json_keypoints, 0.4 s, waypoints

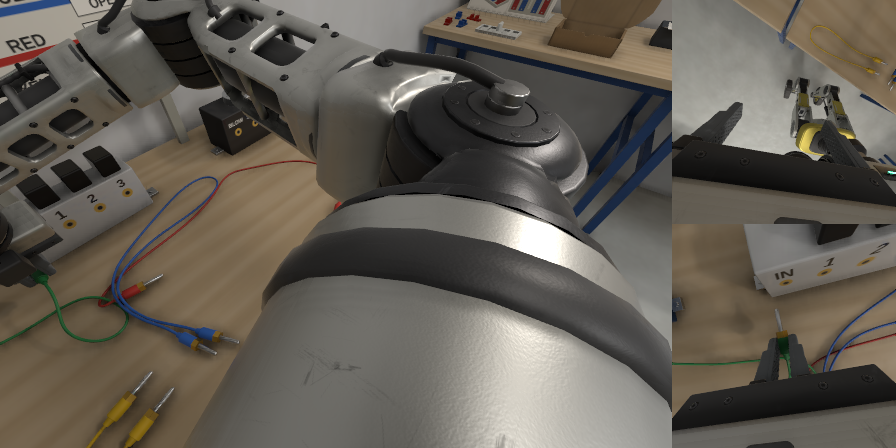R 555 -136 63, 36 -11 -93, -30 -95 0, 14. L 199 278 351, 0 0 -100, 0 -100 0, 110. Base. Head -69 49. Camera 68 -73 436, 24 -62 -75, -93 -36 0
{"right": {"points": [512.6, -123.5, 174.3, 560.4, -120.2, 63.0, 550.2, -152.8, 62.9]}, "left": {"points": [198.7, 277.5, 471.0, 198.8, 212.5, 351.0, 198.7, 342.5, 351.1]}, "base": [0.0, 0.0, 0.000], "head": [-1.201, 0.848]}

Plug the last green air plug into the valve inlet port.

{"right": {"points": [525.0, -143.3, 170.8, 570.7, -146.8, 59.5, 564.7, -165.8, 59.4]}}
